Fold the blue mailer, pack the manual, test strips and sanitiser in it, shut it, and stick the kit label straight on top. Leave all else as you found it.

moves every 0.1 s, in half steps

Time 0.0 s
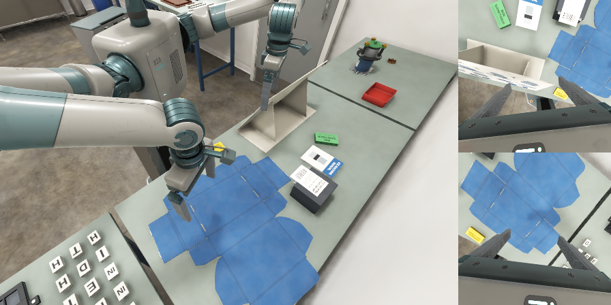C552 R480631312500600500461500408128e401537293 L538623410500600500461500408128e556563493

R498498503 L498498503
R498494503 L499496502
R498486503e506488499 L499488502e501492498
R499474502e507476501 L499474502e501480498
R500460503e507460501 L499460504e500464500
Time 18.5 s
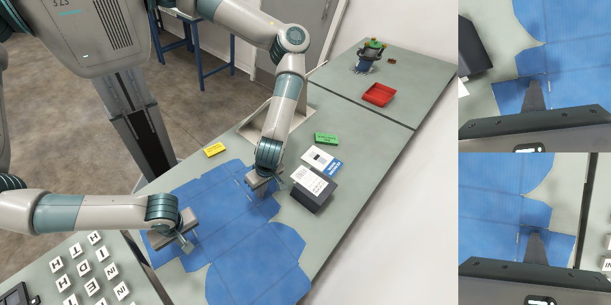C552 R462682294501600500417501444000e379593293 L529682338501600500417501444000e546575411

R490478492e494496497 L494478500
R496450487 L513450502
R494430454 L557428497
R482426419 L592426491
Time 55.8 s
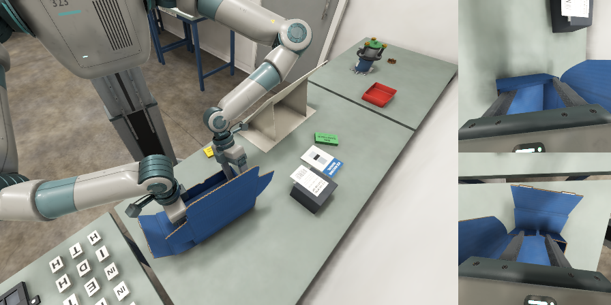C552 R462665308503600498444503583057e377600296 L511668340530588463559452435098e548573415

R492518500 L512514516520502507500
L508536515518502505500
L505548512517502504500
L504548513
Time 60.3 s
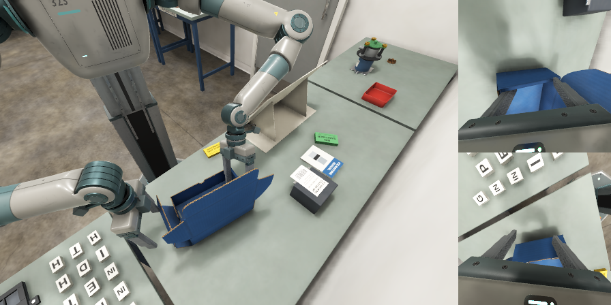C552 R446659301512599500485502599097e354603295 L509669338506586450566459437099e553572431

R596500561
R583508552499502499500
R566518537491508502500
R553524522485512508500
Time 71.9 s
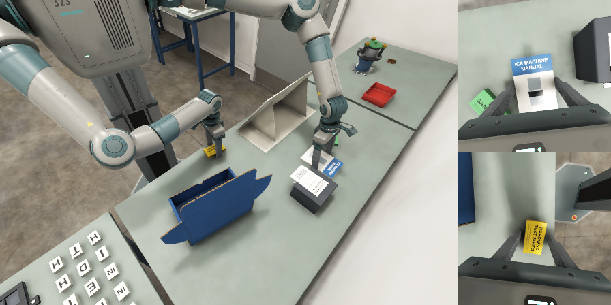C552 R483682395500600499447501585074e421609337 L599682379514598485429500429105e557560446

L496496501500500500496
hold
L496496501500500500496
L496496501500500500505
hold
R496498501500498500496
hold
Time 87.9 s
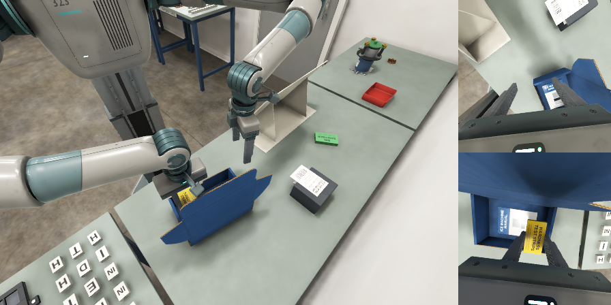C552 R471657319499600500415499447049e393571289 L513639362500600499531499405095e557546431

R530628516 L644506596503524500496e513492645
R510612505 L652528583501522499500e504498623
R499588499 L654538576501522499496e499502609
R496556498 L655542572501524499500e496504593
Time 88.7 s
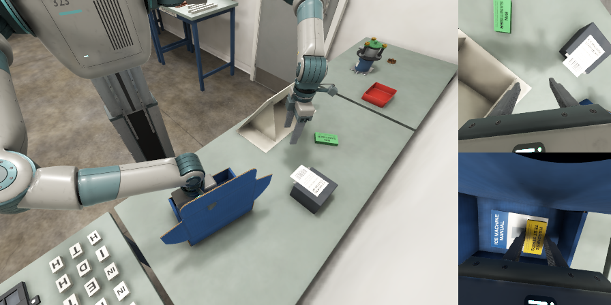C552 R475679321500600500415500447049e397584296 L562649388499600500505500400078e557547466

L657544571499524499500
L658544572500524497500e499512501
L657542571500524497500
L652542569500522497500
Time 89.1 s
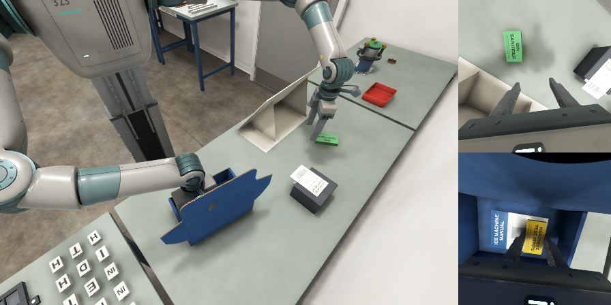C552 R475679320500600500415500447049e397584296 L588657399499600500492500400078e557550469

R497498500 L643540565500522497500
L621534555500518497500
L594524544500514497500
L558514525500510497500
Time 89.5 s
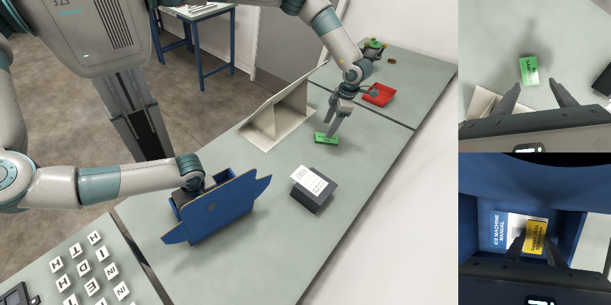C552 R475679320500600500415500447049e397584296 L609663409499600500482500402078e557554464

hold
hold
L500496500
hold
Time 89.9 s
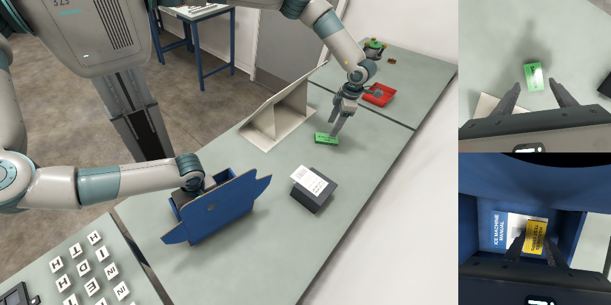C552 R475679320500600500415500447049e397584296 L613664411500600500479500402078e557556462

hold
R499498501500500500513 L499520501
L499546501500498500500
L499572501
R497494500 L499584501
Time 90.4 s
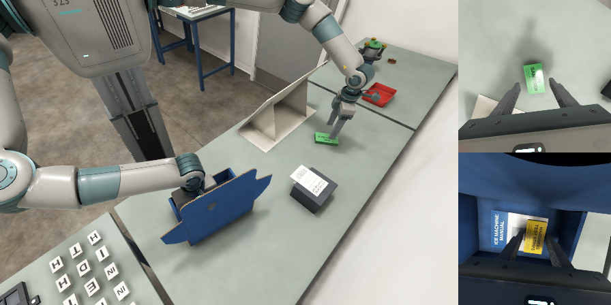C552 R475679320500600500415500447062e397584296 L613670411500600500480500402078e557559459

R497468500 L499578501
R494434500500502500496 L497564503500498497500
R482396501500514500500 L497538503
R462372502503528500496 L496518501499498499496
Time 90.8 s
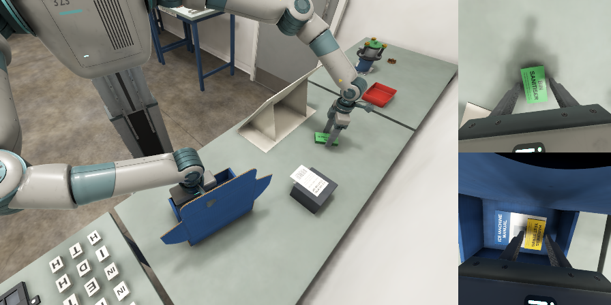C552 R475673320500600500415500448058e396580294 L614681411500600500480500402078e556567454

R429368505503548500500
R402376503504566499496 L496496501500500500496
R386384488504578499500 L494496500500500500496
R388386466506584500496 L494496500501500499496
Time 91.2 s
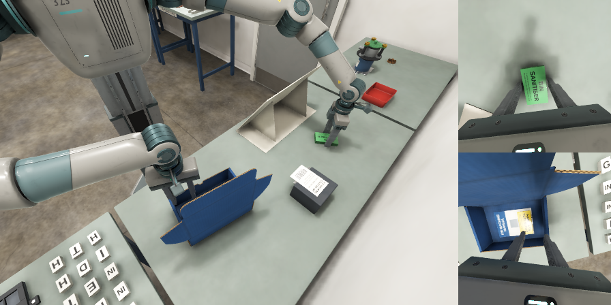C552 R462651320502600501403502477050e384571285 L614682411500600500481500402070e555568453

R408384438506584500500e393438457 L497496500500500500496
R430384415506584500496 L497496500500500500496
R448384396506586500500 L499498501500500500496
R458386389506586500496 L496498501500500500496
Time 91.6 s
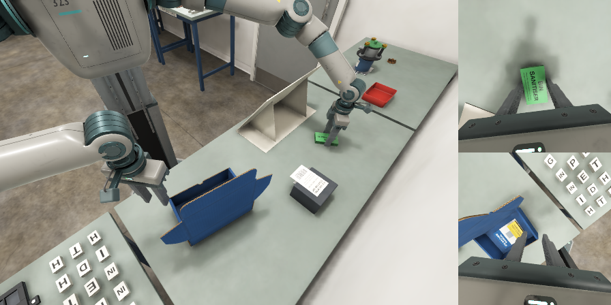C552 R450635311503600502402503518042e367561279 L614682411500600500481500402062e555568453

R464388386504584499500 L496498501500500500496
R467394392504578499496 L496496501499500499496
R473408408504566499500 L496496501499500499496
R478428428504552499496
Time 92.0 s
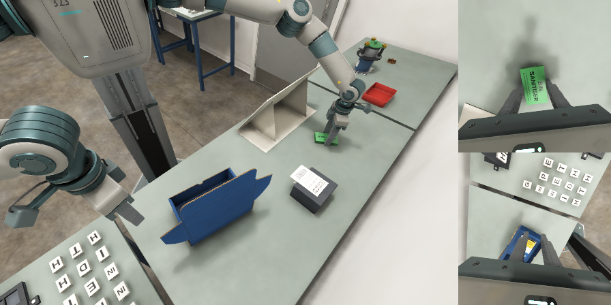C552 R445618293505600504420502559034e356552277 L613682411500600500481500402058e555568454

R485454457501532499500 L499496501501500499496
R491476478500516500496 L499496501501500499505
hold
R496498498499502501496 L497496500500500500500
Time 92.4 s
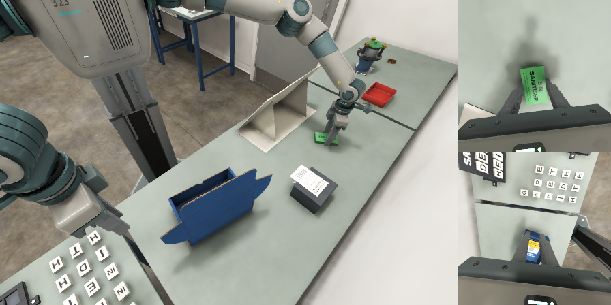C552 R443610286506600504432501573026e354549276 L613682411500600500481500402057e555568453

hold
R497500500500500500496
hold
R497498503500498500496
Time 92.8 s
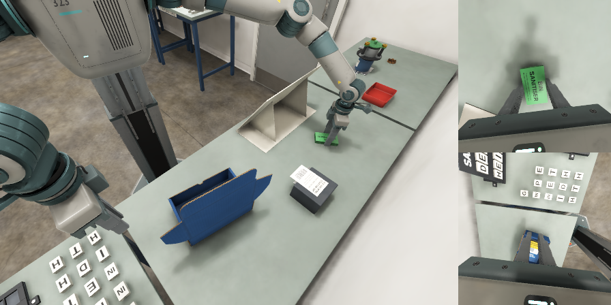C552 R443610285506600504432501574018e354549276 L614682411500600500481500402057e555568453

hold
R497498503499500499496
hold
R497498500500500500497 L494494500
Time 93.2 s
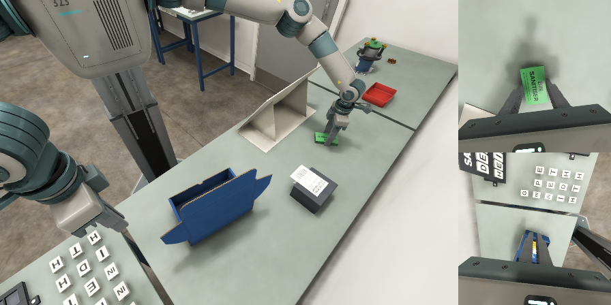C552 R443610286506600503432502573009e354549276 L614682411500600500481500402057e555568453

R497498500500500500500
R497498500500500500497 L494494500
hold
hold
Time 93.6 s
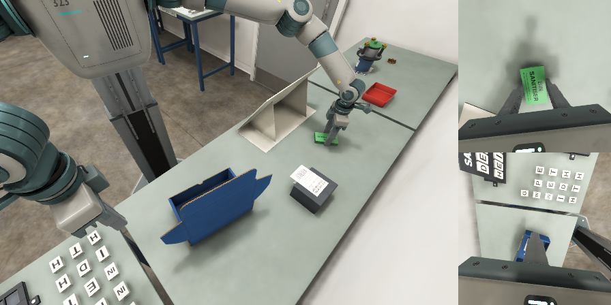C552 R443610285506600503432501573000e354549276 L613682411500600500481500402057e555568454

L494462500e504474507
L485428495500502500500e509448524
L450406481500508500500
L411404465500516500500
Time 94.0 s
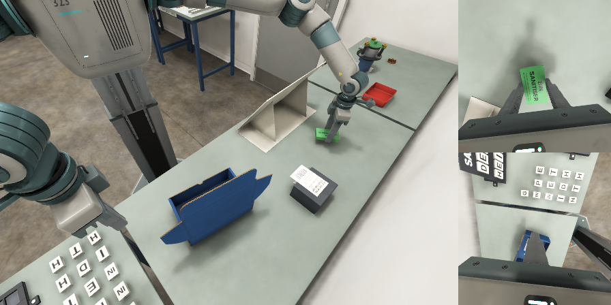C552 R443610285506600503432501573000e354549276 L610673409500600500479500402057e557561458

L372416449500522500500
L353424439500526500500
L340432435500526503500
L338436432500526503500
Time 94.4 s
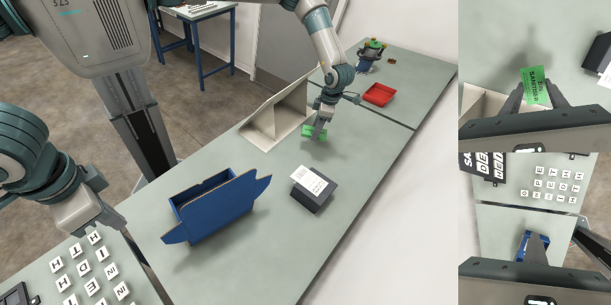C552 R443610286506600503432501573000e354549276 L591662401501600500467501405057e557552467

L336436430500526503500e503476492
L336436430500528503500e505476476
R496498501 L336436430501528501500e507476464
L335436431501528501500e508484449
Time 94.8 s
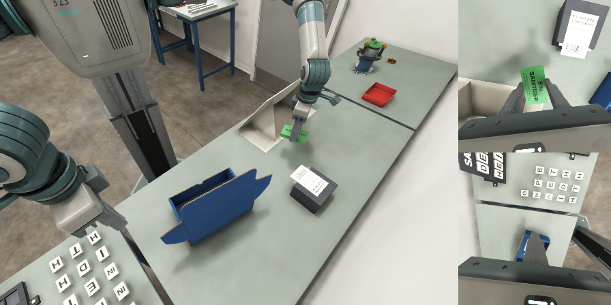C552 R443610285506600503432501573000e354549276 L562651388501600500452500412057e557548467

L336438433501526501500e509484435
L336438430500526503500e508484420
L338438432500528503500e507482410
L338440429499528501500e502486390
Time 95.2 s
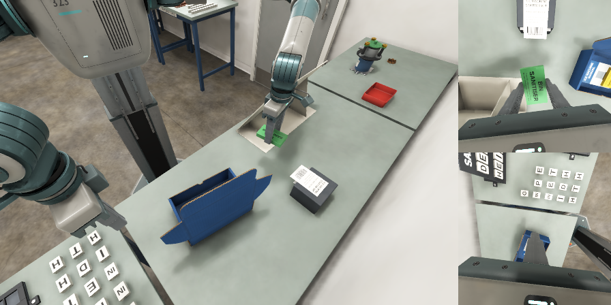C552 R443610285506600503432501573000e354549276 L537641377500600500440500420057e558545456

L345464419500528500500e496494363
L357494403500526500500e488504338
L374530385501526501500
L387556373500526503500
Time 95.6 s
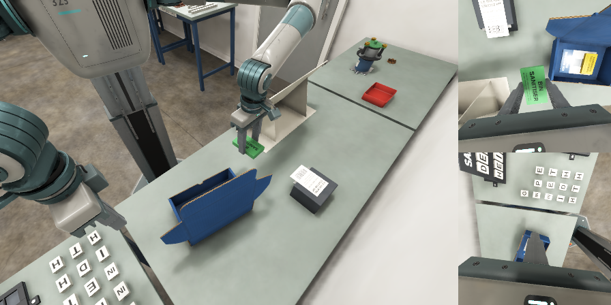C552 R443610285506600503432502573000e354549276 L515641361501600501429501430057e557545433

L397574369499526501500
L403582369497528500500
L410592374497528500500e429564345
L418602386497526500500
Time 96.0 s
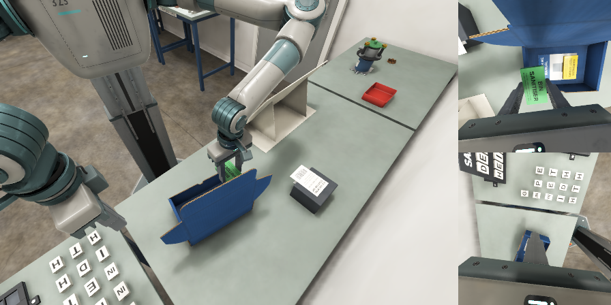C552 R443610285506600503432501573000e354549276 L499655341500600501419501441057e549554406

L440618417497520500500
L466628450
L487616480
L497592497
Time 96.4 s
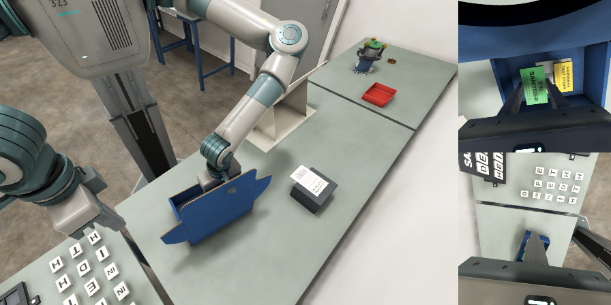C552 R443610285506600503432501573000e354549276 L493674331500600500415500447057e539566393

L503554503
L504526504
L501508504500500500500
hold
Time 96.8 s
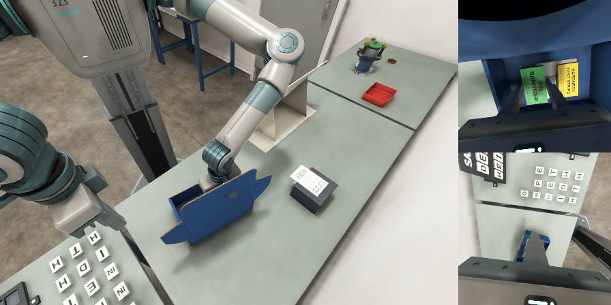C552 R443610285506600503432502573000e354549276 L493679332500600500415500447057e537571392

hold
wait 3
L501498501
hold
L503498503
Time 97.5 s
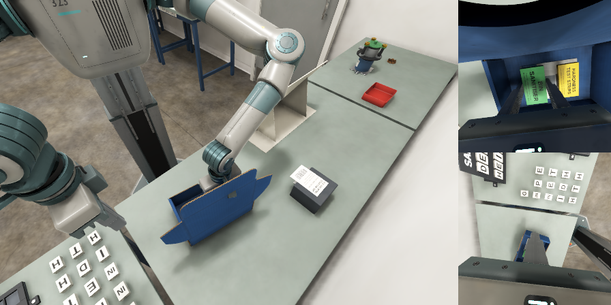C552 R443610285506600503432501573000e354549276 L494679332500600500415500447057e537571392

hold
L500498503
hold
hold
L499498501500500500511
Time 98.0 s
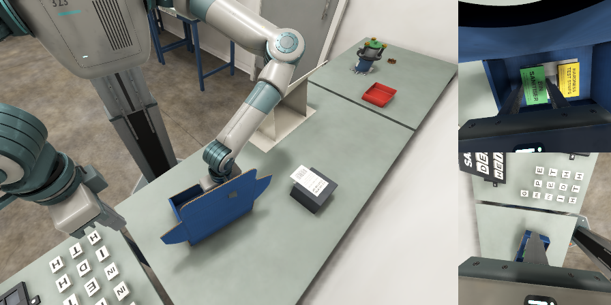C552 R443610285506600503432501573000e354549276 L494679332500600500415500447057e538571393

hold
hold
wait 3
L500486503
L500458503
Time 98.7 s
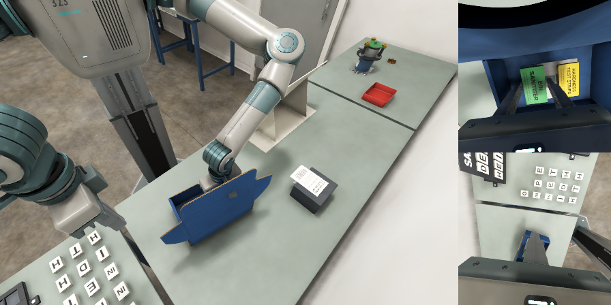C552 R443610285506600503432501573000e354549276 L494679332500600500415500447068e538571393

L505424506500498500500
L515392513500494500500
L531384526500482500500e539428537
L549398539500460503500e544434554
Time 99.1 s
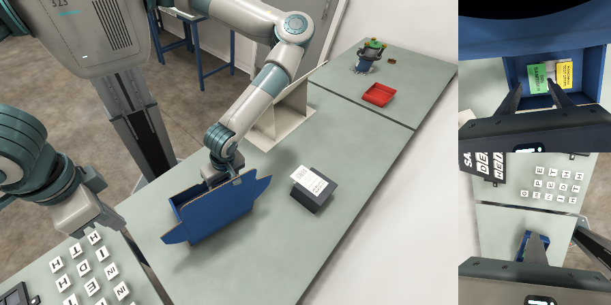C552 R443610285506600504432501573000e354549276 L497663334500600500418500443068e542562396

L564420550501438504500e546452572
L575440556501426504500
L582450560501420504500
L583456562501420504500
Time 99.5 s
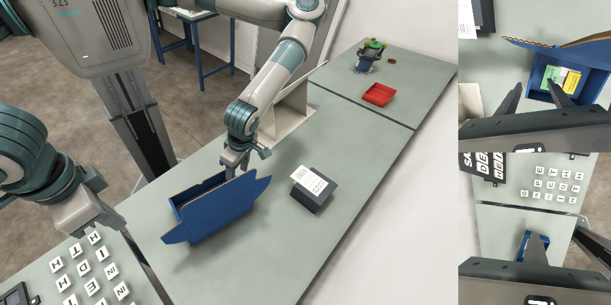C552 R443610285506600503432501573000e354549276 L509653342498600500447499415068e550555409

L587458556501418504500
L591460547501418504500
L596462531501418504500
L600468509501420504500e513482547
